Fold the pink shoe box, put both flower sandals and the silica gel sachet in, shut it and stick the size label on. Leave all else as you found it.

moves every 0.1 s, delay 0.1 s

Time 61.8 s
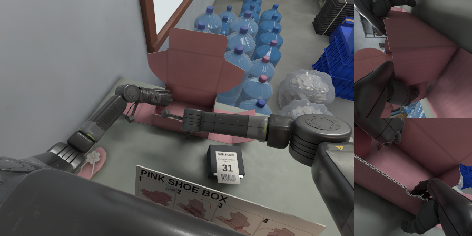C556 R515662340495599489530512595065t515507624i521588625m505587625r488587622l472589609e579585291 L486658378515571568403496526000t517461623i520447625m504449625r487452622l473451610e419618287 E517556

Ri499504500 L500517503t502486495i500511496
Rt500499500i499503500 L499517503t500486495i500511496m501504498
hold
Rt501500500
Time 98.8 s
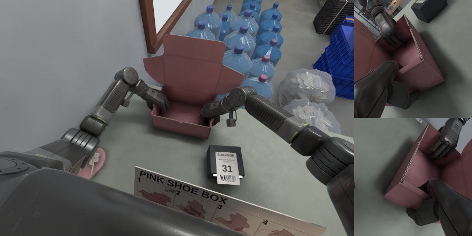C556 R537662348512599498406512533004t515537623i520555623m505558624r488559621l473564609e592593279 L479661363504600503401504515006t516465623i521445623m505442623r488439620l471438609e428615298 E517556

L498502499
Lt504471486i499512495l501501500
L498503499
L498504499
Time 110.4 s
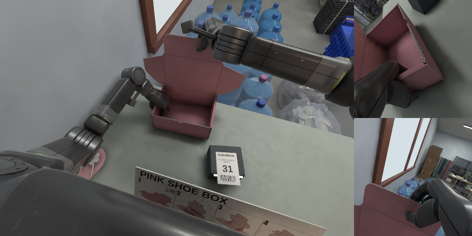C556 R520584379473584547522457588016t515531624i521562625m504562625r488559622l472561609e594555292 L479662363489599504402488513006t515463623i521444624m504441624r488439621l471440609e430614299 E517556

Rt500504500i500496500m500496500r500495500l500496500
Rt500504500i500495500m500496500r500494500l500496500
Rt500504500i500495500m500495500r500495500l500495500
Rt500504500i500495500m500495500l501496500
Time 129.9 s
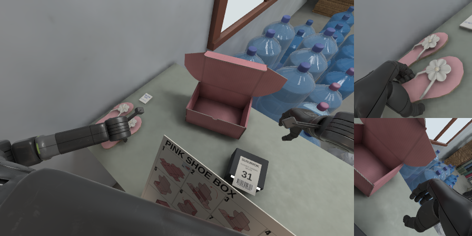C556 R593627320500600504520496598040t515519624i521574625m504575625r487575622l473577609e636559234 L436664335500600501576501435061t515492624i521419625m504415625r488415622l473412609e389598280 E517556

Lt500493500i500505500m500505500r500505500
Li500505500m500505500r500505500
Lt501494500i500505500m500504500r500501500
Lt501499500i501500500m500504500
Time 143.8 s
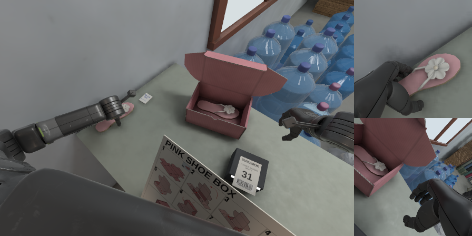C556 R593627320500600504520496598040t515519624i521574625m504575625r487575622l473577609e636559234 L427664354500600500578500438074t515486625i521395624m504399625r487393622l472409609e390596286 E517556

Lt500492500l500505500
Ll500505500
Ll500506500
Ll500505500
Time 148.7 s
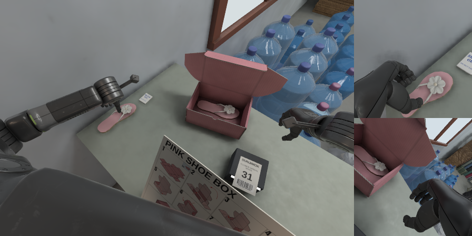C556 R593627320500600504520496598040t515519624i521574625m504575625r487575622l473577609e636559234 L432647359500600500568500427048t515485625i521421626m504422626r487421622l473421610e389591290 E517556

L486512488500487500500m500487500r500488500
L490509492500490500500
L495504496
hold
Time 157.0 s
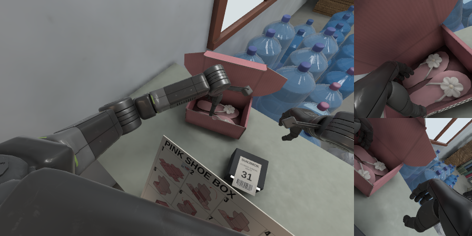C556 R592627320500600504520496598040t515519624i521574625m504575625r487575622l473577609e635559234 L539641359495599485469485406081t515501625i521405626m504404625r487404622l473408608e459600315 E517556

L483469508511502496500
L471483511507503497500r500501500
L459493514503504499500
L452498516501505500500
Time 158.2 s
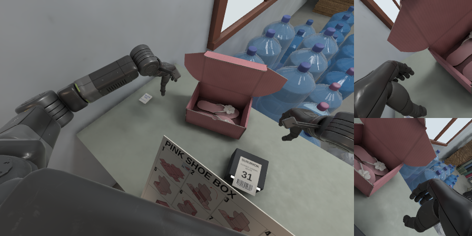C556 R593627320500600504520496598040t515519624i521574625m504575625r487575622l473577609e636559234 L489631378500600501451501413081t515501625i521405626m504406625r488405622l473408608e413591312 E517556

L449501517500505500500
L450502516500505500500
L457508514500505500500
L464517511500504500500
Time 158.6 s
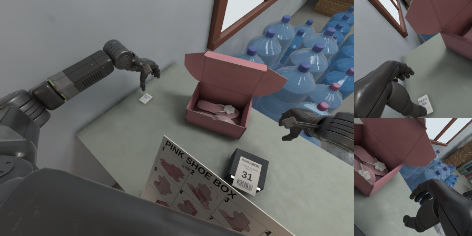C556 R593627320500600504520496598040t515519624i521574625m504575625r487575622l473577609e636559234 L468633385500600501444501417081t515501625i521405626m504406625r488405622l473408608e402586308 E517556

L477528507
L488536504500501500500
L497538500e506510498
L500531499
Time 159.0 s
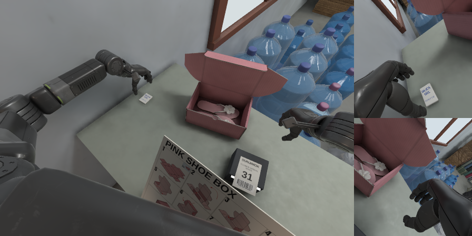C556 R593627320500600504520496598040t515519624i521574625m504575625r487575622l473577609e636559234 L460646388501600500442500419081t515501625i521405626m504406625r488405622l473408608e400588305 E517556

L500517499
hold
hold
L500499499
L500501499
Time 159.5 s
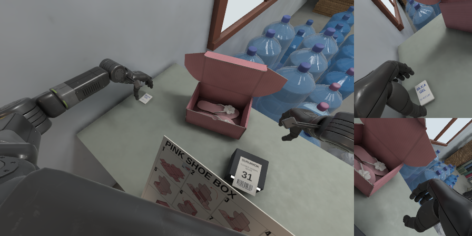C556 R593627320500600504520496598040t515519624i521574625m504575625r487575622l473577609e636559234 L460652387500600500442500419081t515501625i521405626m504406625r488405622l473408608e402590305 E517556

L500508499
L500515499
L499522499
L499523499
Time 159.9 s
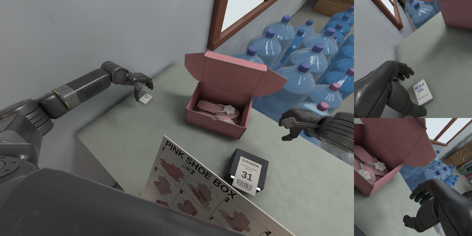C556 R593627320500600504520496598040t515519624i521574625m504575625r487575622l473577609e636559234 L460656387500600500442500419081t515501625i521405626m504406625r488405622l473408608e403592305 E517556

L500519499
L500512499
L500506499
hold
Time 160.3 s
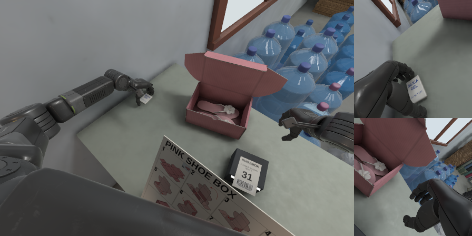C556 R593627320500600504520496598040t515519624i521574625m504575625r487575622l473577609e636559234 L460664387500600500442501419080t515501625i521405626m504406625r488405622l473408608e405595304 E517556

L499502499500501500500t500498500
Lt500493500i500502500m500502500
Lt500489501i500504500m500503500
Lt500488501i500505500m500505500r500506500l500501500
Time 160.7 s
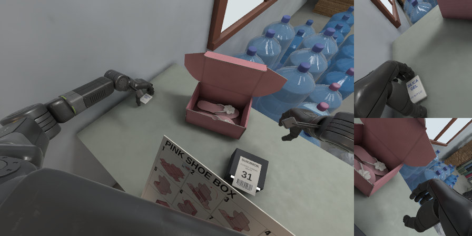C556 R593627320500600504520496598040t515519624i521574625m504575625r487575622l473577609e636559234 L459664388501600501441501419080t515501625i521406626m504406625r488405622l473408608e405595305 E517556

L500502499t500487500i500505500m500505500r500507500l500502501
Lt500487500i500504500m500504500r500506500
Lt500488500i500504500m500504500r500504500l499501500
Lt500488500i500505500m500505500r500505500l499503500
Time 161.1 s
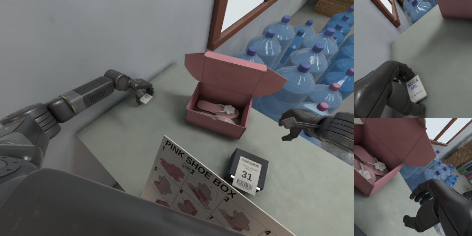C556 R593627320500600504520496598040t515519624i521574625m504575625r487575622l473577609e636559234 L459664388500600500441500419067t515494625i521412626m504412625r488411622l473411609e406595305 E517556

Li500505500m500505500r500505500l499504500
Lt501488499i500505500m500505500r500505500l500504500
Lt501488499i500505500m500504500r500504500l500504500
Lt501488499i500505500m500505500r500504500l500504500
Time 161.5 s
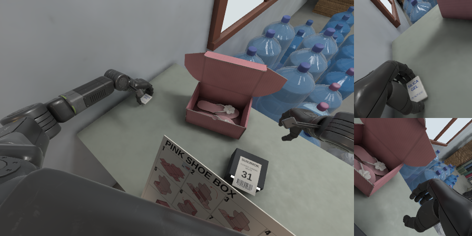C556 R593627320500600504520496598040t515519624i521574625m504575625r487575622l473577609e636559234 L459664388500600500441500419057t515488625i521416626m504417625r488418622l473416609e406595305 E517556

Lt500488498i500506499m500506499r500504500l500504500
Li500506499r500504500
Lt500487498i500506499m500506499r500502500l500503500
Lt500486499i500506500m500506500
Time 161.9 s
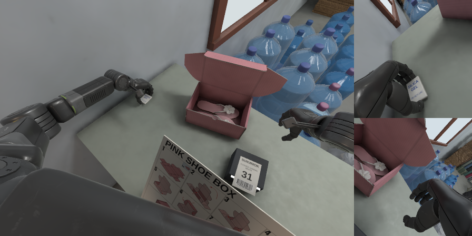C556 R593627320500600504520496598040t515519624i521574625m504575625r487575622l473577609e636559234 L459664388500600500441501419054t515488624i521419625m504419625r488421622l473420609e406595305 E517556

Ll500502500
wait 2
Lt500485498i500506499m500506499r500502500l500502500
L500501499
L500496499
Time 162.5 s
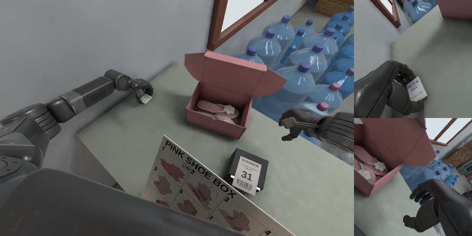C556 R593627320500600504520496598040t515519624i521574625m504575625r487575622l473577609e636559234 L460664388500600501441501419052t515487624i521420625m504420625r488422622l473424609e406595305 E517556

L500489499
L499479499
L499472499
L500466499
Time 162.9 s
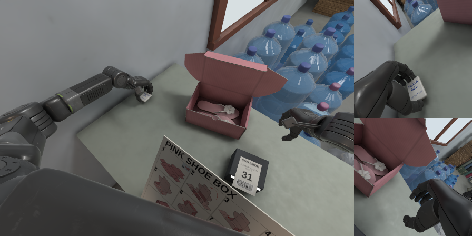C556 R593627320500600503520497598040t515519624i521574625m504575625r487575622l473577609e636559234 L459659387501600501441501419051t515486624i521420625m504420625r488423622l473424609e404593304 E517556

L501462499
L500456500
L500453500
L500458500
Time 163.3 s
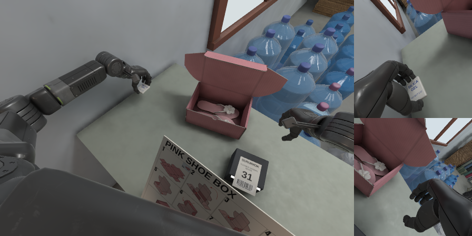C556 R593627320500600504520496598040t515519624i521574625m504575625r487575622l473577609e636559234 L460642388501600501441501419051t515486624i521420625m504420625r488423622l473424609e400588305 E517556

L499467499
L500481499
L500493499
hold
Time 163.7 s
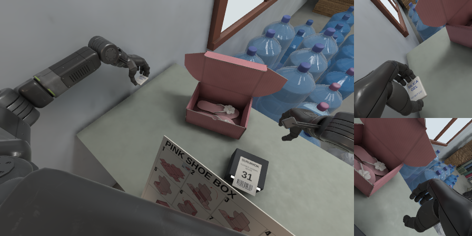C556 R593627320500600504520496598040t515519624i521574625m504575625r487575622l473577609e636559234 L460631388501600501441501419051t515486624i521420625m504420625r488423622l473424609e398583306 E517556

hold
L513500495500499500500
L527500490500497500500
L541500486500496500500e515507509
L549500484500496500500
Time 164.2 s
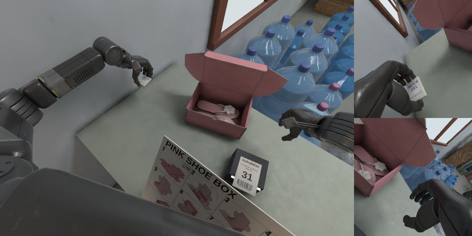C556 R593627320500600504520496598040t515519624i521574625m504575625r487575622l473577609e636559234 L465631386501600500443501418051t515486624i521420625m504420625r488423622l473424609e400584307 E517556

L554500483500495500500
L554500482500495500500
L553501482500495501500
L552501483500495501500
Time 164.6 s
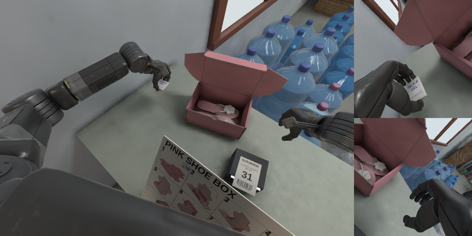C556 R593627320500600504520496598040t515519624i521574625m504575625r487575622l473577609e636559234 L489632378500600500449500414051t515486624i521420625m504420625r488423622l473424609e414591313 E517556

L554500482500495500500
L552500483500495500500
L552501482500496500500e543508508
L552501482500496500500e545506507
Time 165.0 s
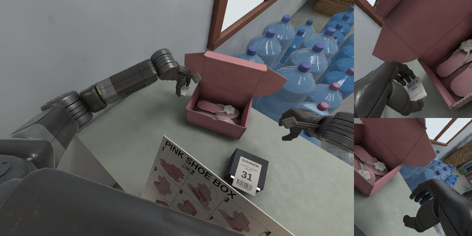C556 R593627320500600504520496598040t515519624i521574625m504575625r487575622l473577609e636559234 L509633372500600500455500411051t515486624i521420625m504420625r488423622l473424609e427595316 E517556

L550502483500496500500e546506504
L544505486500496500500e542506500
L534516491501497500500t501487499m501507499r500502499e533507496
L521528496501498500500e522509493
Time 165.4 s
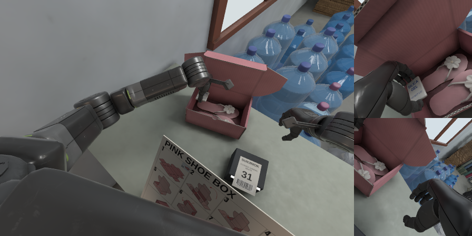C556 R593627320500600504520496598040t515519624i521574625m504575625r487575622l473577609e635559234 L530634366500600499461499408051t515486624i521420625m504420625r488423622l473424609e445598318 E517556

L509537501
L503539503
L500535503500500499500
L499529501
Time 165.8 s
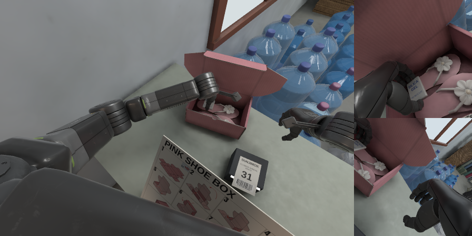C556 R592627320500600504520496598040t515519624i521574625m504575625r487575622l473577609e635559234 L536650366499600500462500407051t515486624i521420625m505420626r488424621l473424609e453603313 E517556

L499521499
L499515499
L499507500
hold
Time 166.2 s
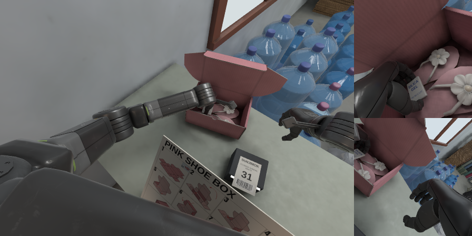C556 R593627320500600504520496598040t515519624i521574625m504575625r487575622l473577609e635559234 L536659366500600500462500407051t515486624i521420625m505421626r488425621l473424609e454605312 E517556

hold
hold
Re500504498
Re499512496
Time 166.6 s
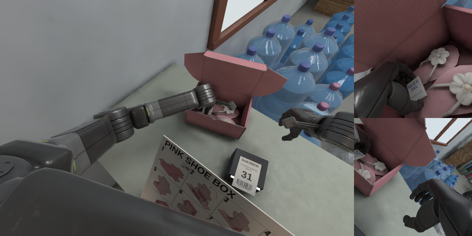C556 R593627320500600504520496598040t515519624i521574625m504575625r487575622l473577609e635559234 L536659366500600500462500407051t515486624i521420625m505421626r488425621l473424609e454605312 E517556

Re499516494
R499499499e498518494
Re497518495
Re497519494
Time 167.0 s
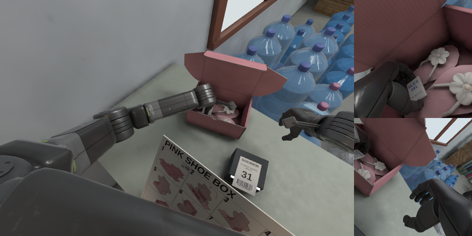C556 R592627320500600504520497598040t515519624i521574625m504575625r487575622l473577609e635566231 L536659366500600500462500407051t515486624i521420625m505420626r488425621l473424609e454605312 E517556

Re496520494
Re496519494
Re495519495
Re494521495
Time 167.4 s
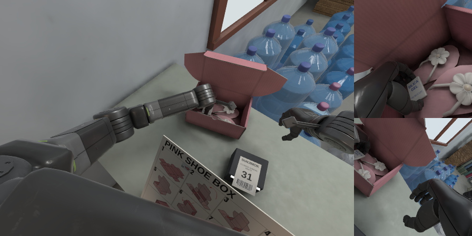C556 R593627320500600503520497598040t515519624i521574625m504575625r487575622l473577609e633574229 L536659366500600500462500407051t515486624i521420625m505421626r488425621l473424609e454605312 E517556

Re493522495
Re492522495
Re491522496
hold
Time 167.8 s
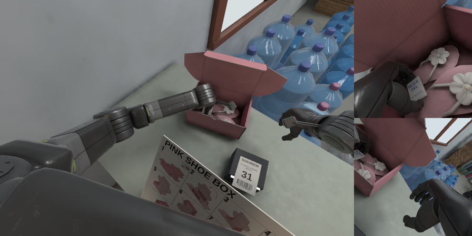C556 R592627320500600504520497598040t515519624i521574625m504575625r487575622l473577609e631581227 L536659366500600500462500407051t515486624i521420625m505421626r488425621l473424609e454605312 E517556

hold
hold
hold
R501496502502501500500t500496500i500505500m500504500r500504500l500504500 L499498499t500491499i500504500m500505499
R504494504504502500500t500490500i500511500m500510500r500510500l500508500 Lt500498500i500501500m500501500
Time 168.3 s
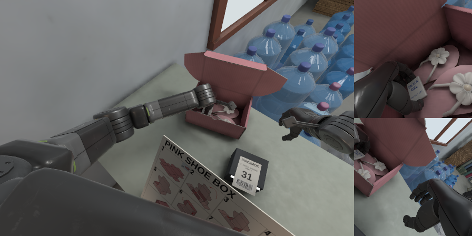C556 R593627320500600504520496598040t515519624i521574625m504575625r487575622l473577609e629584227 L536659366500600500462500407051t515486624i521420625m505421626r488425621l473424609e454605312 E517556

R506493505506502500500t500485500i500515500m500515500r500514500l500513499 L499497500t500501500i500499500m500499500r500499500l500499500
R506492505506502500500t500483500i500517500m500517500r500517500l500515497 L499497500t500501500i500499500m500499500r500498500l500498500
R507491506507503500500t500487500i500512500m500512500l500511497 Lt500501500i500498500m500498500r500497500l500497500
R509490508508503500500r500507500 L499496499t500502500i500497500m500498500r500497500l500497500
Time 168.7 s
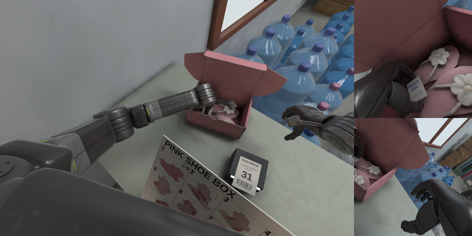C556 R595624322500599511523490597070t515505624i521590626m504590625r487590622l473591608e630584225 L536658366500600500462500407055t515488624i521419625m505419626r488424621l473424609e454605312 E517556

R510489509509504501500l500502499 L499487499t500507500i500493500m500493500r500490500l500490500
R510488509509504501500 L499475499t500512500i500489500m500489500r500485501l500484498e496491507
R510488510510503500500l500501500 L498460497t500513500i500488500m500487500r500484501l500484496e494487511
R509488512510503500500l500500501 L496451495t500508500i500493500e493486512
